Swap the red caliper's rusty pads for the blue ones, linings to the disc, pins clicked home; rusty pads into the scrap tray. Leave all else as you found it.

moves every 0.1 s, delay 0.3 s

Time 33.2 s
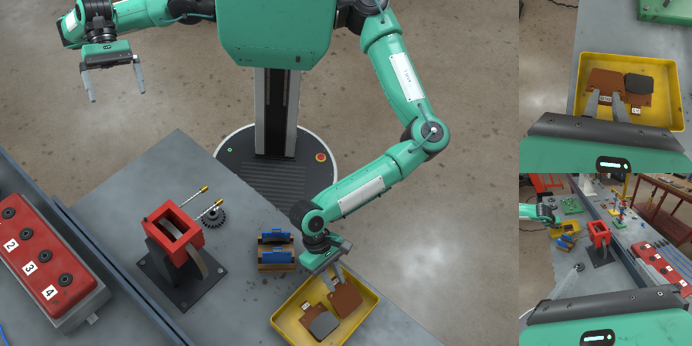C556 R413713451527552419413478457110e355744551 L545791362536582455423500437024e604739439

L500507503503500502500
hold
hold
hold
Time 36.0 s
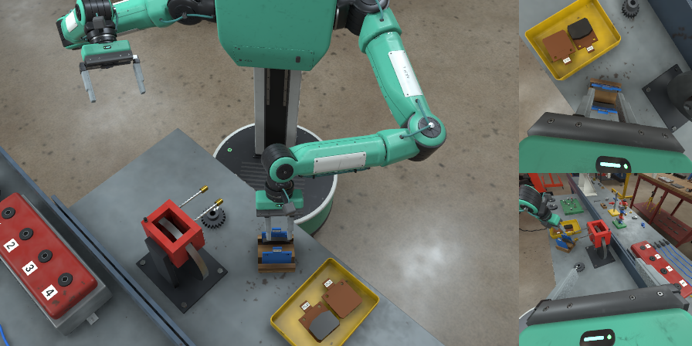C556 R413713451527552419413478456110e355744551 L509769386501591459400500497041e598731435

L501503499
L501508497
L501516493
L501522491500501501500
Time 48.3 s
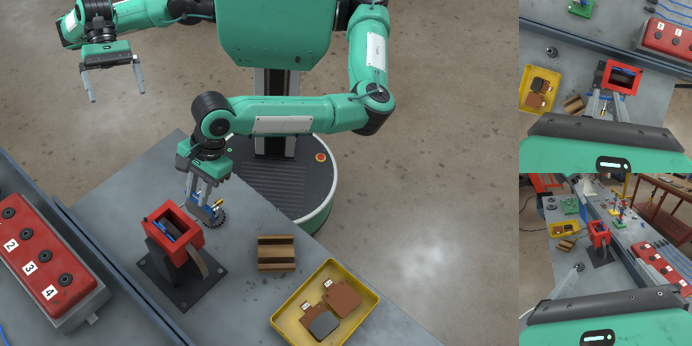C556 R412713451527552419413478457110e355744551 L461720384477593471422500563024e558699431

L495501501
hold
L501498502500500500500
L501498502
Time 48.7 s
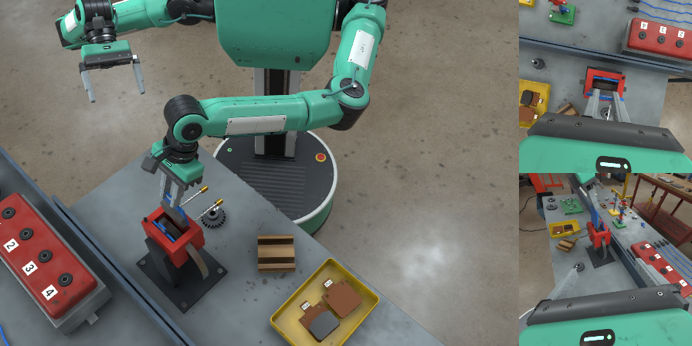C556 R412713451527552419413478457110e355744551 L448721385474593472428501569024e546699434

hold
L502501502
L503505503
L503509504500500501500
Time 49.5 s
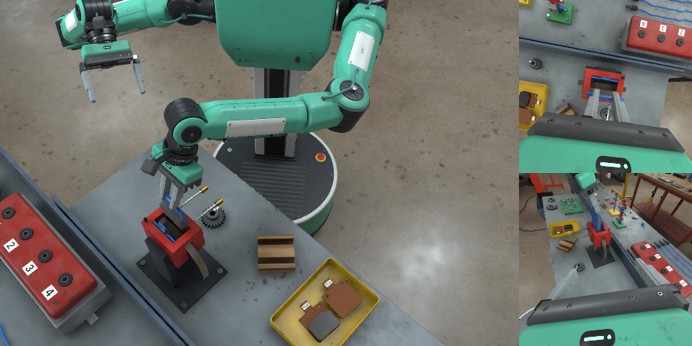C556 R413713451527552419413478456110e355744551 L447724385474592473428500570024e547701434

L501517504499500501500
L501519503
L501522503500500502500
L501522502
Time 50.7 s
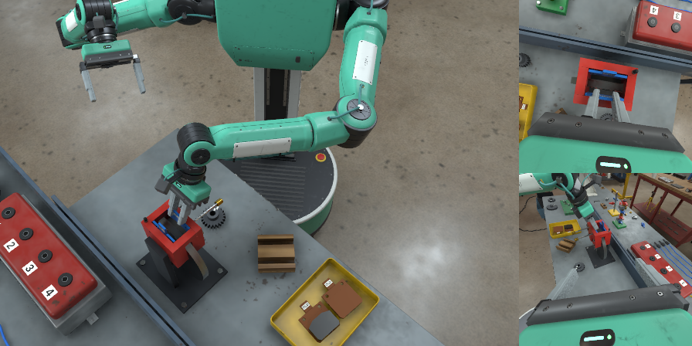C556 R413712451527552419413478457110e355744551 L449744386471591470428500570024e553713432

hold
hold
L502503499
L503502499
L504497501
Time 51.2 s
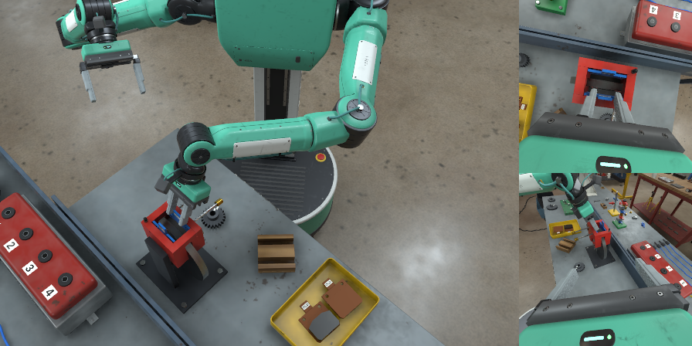C556 R413713451527552419413478457110e355744551 L448744387471591470428500570037e552713432

L506491504
L510481511499500501500
L515476520498500501497
L521483531497500502500
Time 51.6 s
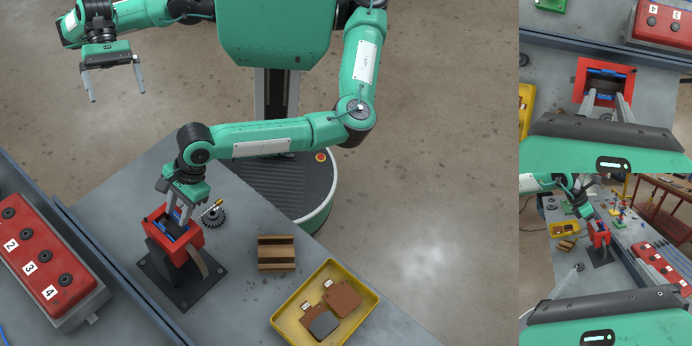C556 R412713451527552419413478457110e355744551 L448744387471591471428500570038e553713432

L526493540497500503496e537509497
L527505543497500504500
L525513543497500504500
L519521535497500502500
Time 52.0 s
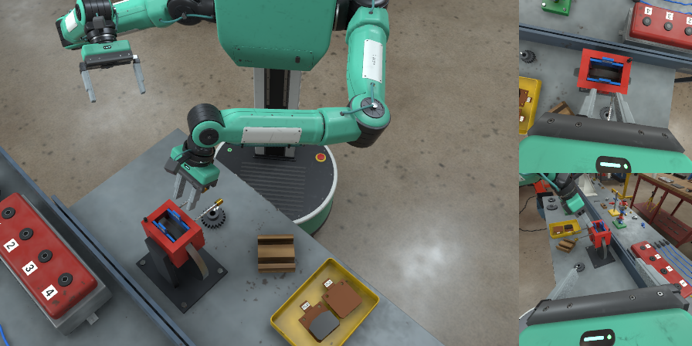C556 R413712451527552419413478456110e355744551 L454737395469590468428501570035e562710430

L510525523498500501500
L503523510
L499515501
L499507498
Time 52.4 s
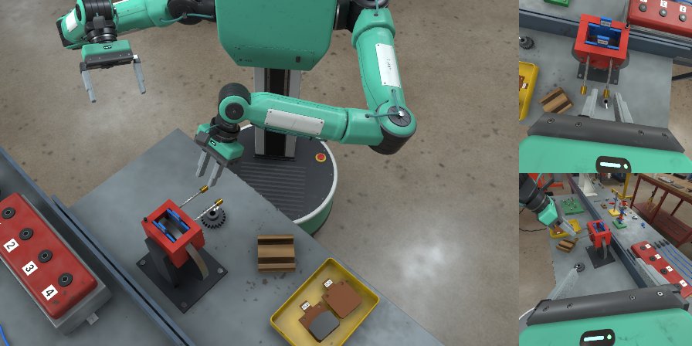C556 R413712451527552419413478456110e355744551 L465741412464586463428500570031e576717430

hold
hold
hold
L499503499500500501500
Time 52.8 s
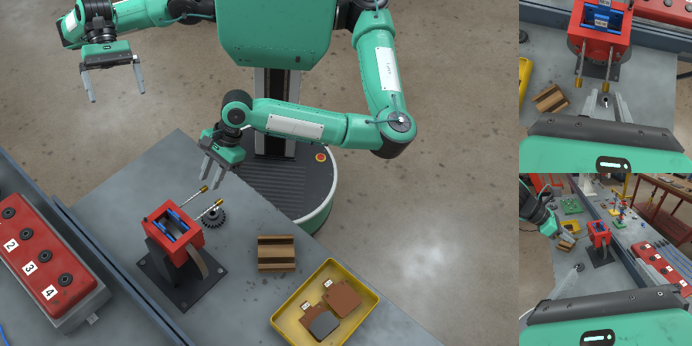C556 R412713451527552419413478456110e355744551 L465749413464586463428500569031e577721430

L498507497
L498507498
L499504499499499500500
L500502500
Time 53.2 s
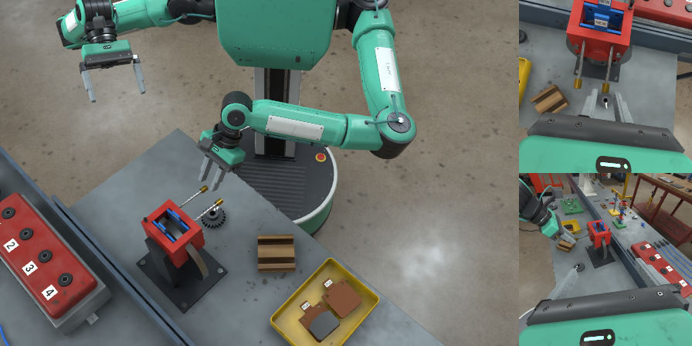C556 R413712451527552419413478456110e355744551 L464750413464585463428500570031e577722431

hold
hold
L501499500500500500469
hold
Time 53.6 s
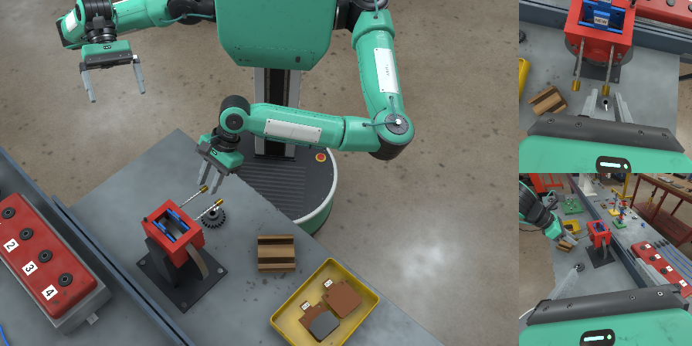C556 R413713451527552419413478456110e355744551 L464752412464585462428500569031e576723431

hold
hold
hold
L501497502501500499500
L501495502503500498500
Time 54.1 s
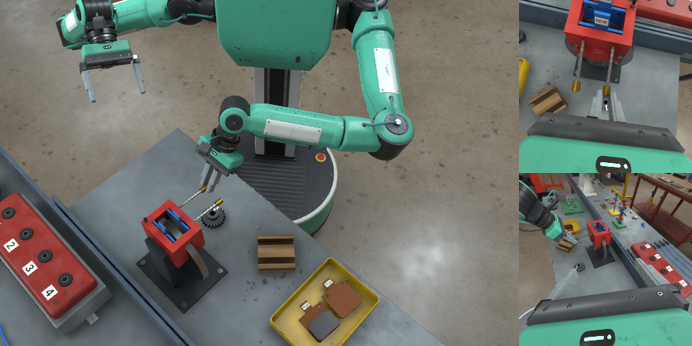C556 R413713451527552419413478456110e355744551 L464752412464585462428500569012e576723431

L501494501504501497500
L501493500505501496500
L498494498504500497500
L494496494502500498500
L491498490
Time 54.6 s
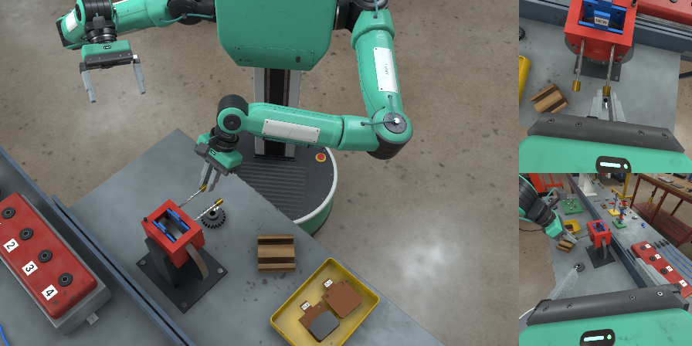C556 R413713451527552419413478456110e355744551 L464751412467588465428500569012e575722430

L490498488
L492499491
L495498494500500501510
L497499497499500501507
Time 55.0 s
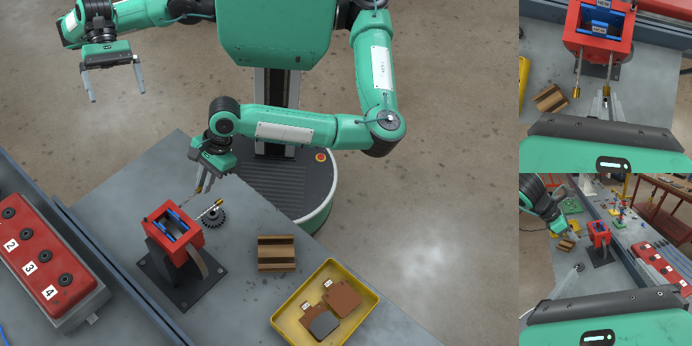C556 R413713451527552419413478457110e355744551 L461749409470590469428500569012e570719430

hold
hold
L503498502500500500500
L504498504
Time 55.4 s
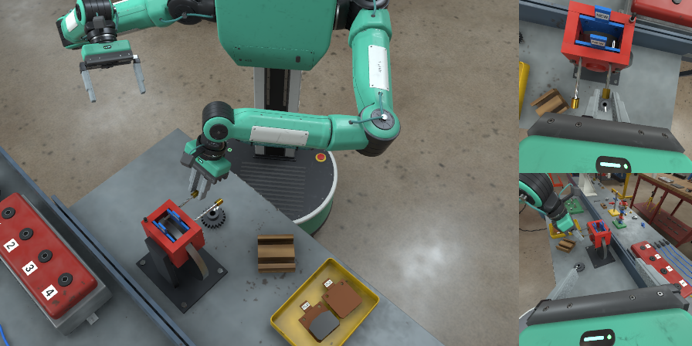C556 R413713451527552419413478456110e355744551 L458749406470590469428500569020e567719430

L506498507
L508499509
L510499509
L508498507
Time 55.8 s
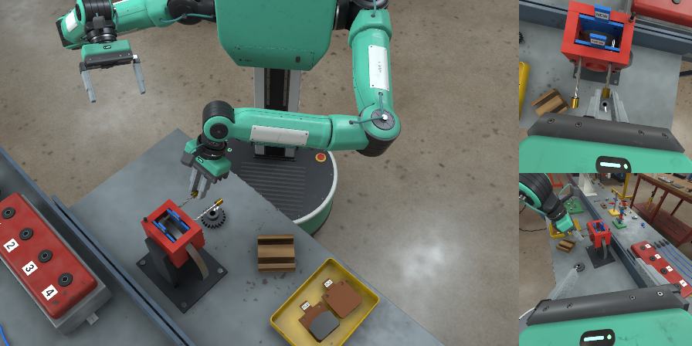C556 R413713451527552419413478456110e355744551 L459749407470590469428500569020e568719430

L505498505
L502499503
hold
L501499501500500500480
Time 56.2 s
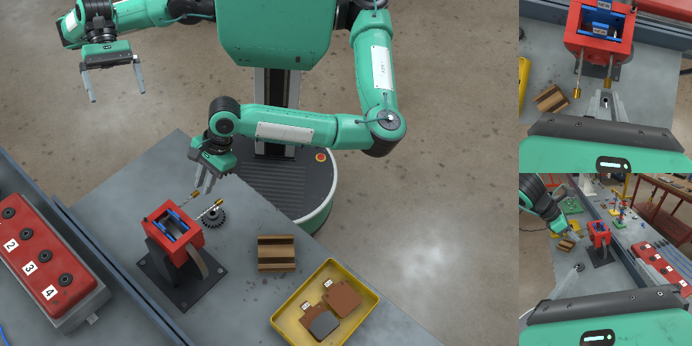C556 R413712451527552419413478456110e355744551 L462749410470590469428500569020e571719430

hold
hold
hold
hold
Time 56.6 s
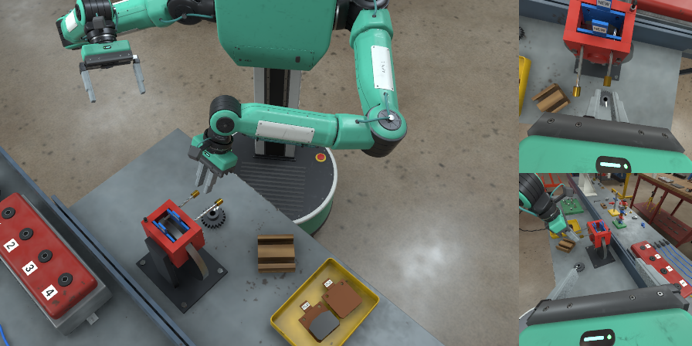C556 R413713451527552419413478456110e355744551 L462749410470590469428500569014e571719430

L498499498
L495499494
L492499491
L490499489
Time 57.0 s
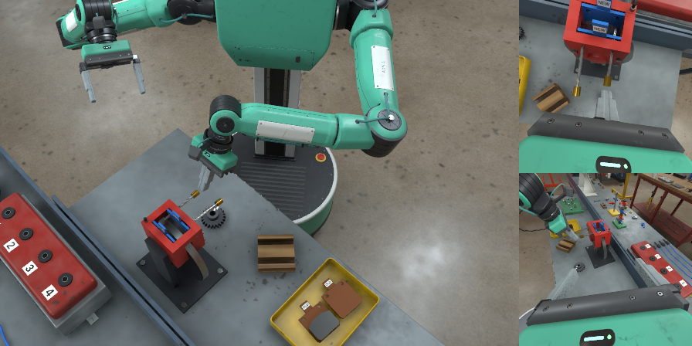C556 R413713451527552419413478456110e355744551 L462749410470590469428500569000e571719430

L486499483
L482500480
L482500480
L485499483
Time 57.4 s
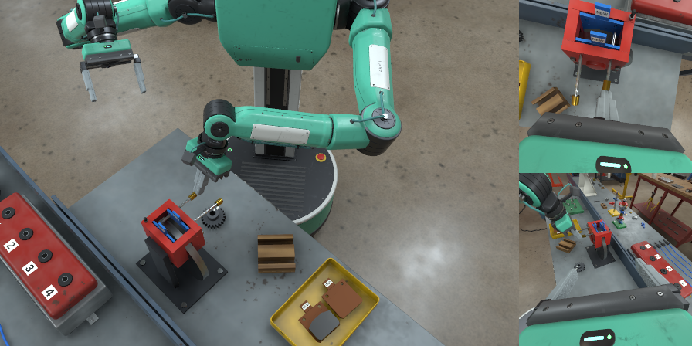C556 R413712451527552419413478456110e355744551 L458749406471591470428500569000e567719430

L490498487
hold
L498498494
L503498499498500502510
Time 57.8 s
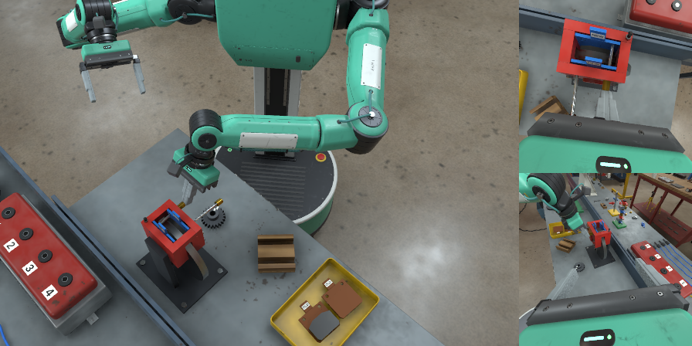C556 R413713451527552419413478457110e355744551 L452749400471591470428500569000e560718431

L515494505497499503500
L529491510496499504518
L542488511495500505500
L545489508494500505506
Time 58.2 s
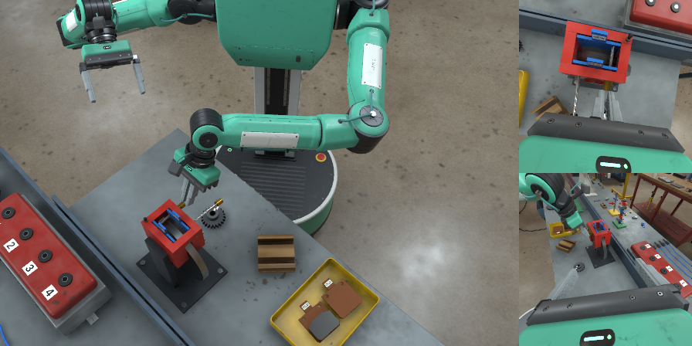C556 R412713450527553419413478457110e355744551 L453748400471591470428500569010e560717431

L536497505495499504500
L524505504
L513510504499500501500
L506511503
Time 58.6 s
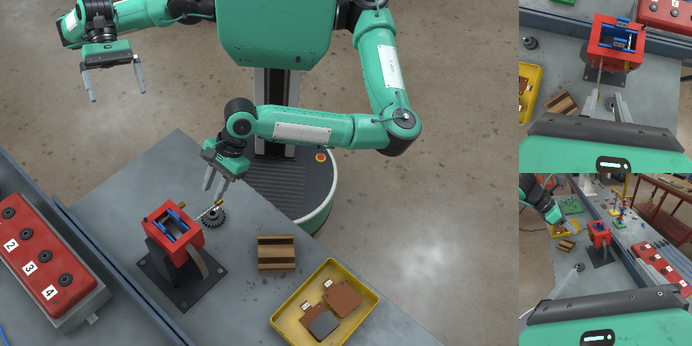C556 R413712451527552419413478456110e355744551 L470744403465586463427500569030e579718430

L503507502
hold
hold
hold
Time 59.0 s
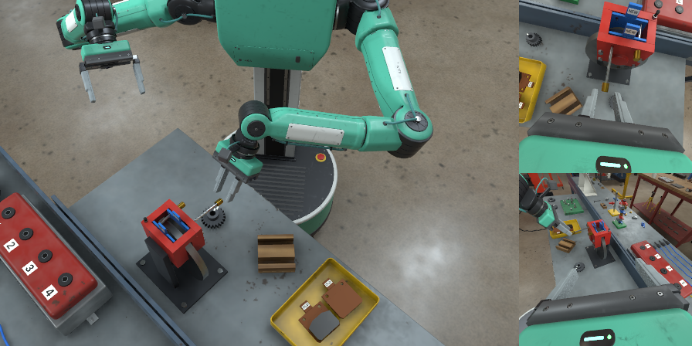C556 R412713451527552419413478457110e355745551 L475749404463585461427500569030e587722431

L500501500
L499504498
L498506498
L498505498
L499504498
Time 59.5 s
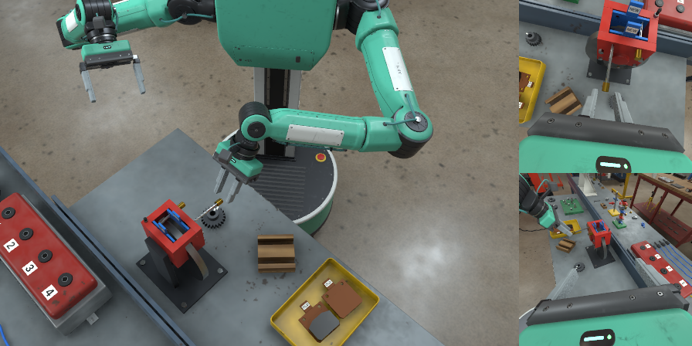C556 R413713451527552419413478456110e355744551 L474749404463585461427500569030e587722432

L500502499
hold
hold
L501499501500500500470
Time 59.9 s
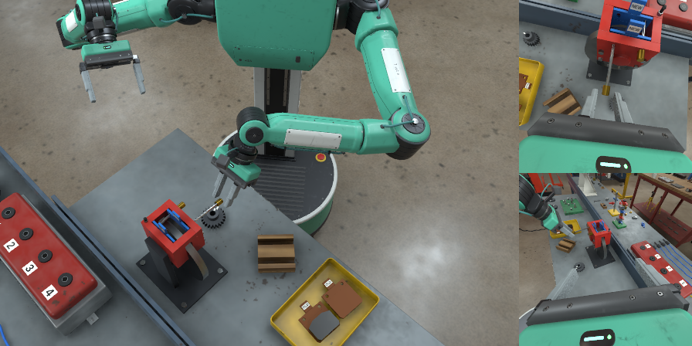C556 R413713451527552419413478456110e355744551 L473752403463585461427500569030e586724432

hold
hold
hold
hold
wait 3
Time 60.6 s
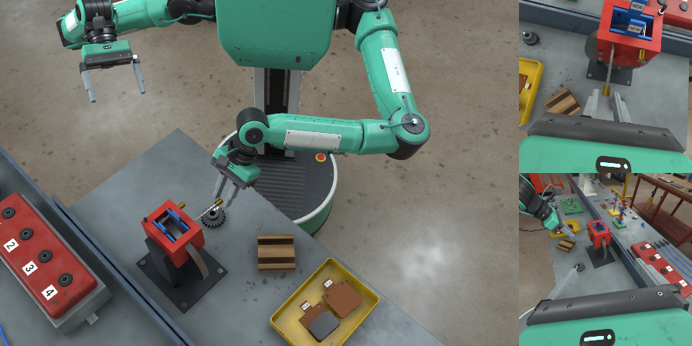C556 R413713451527552419413478456110e355744551 L473752402463585462427500569015e586724432

hold
L501498501501500499500
L501496501502500498500
L501495501503500497500
L502494501504500496500
L502494501505501496500
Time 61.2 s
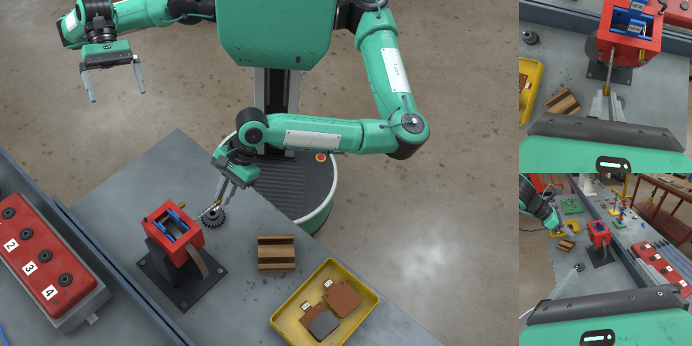C556 R413713451527552419413478456110e355744551 L473752402464586462427500569013e586724431

L501494500504501497500
L496495496502500498500
L493497491
L491499490
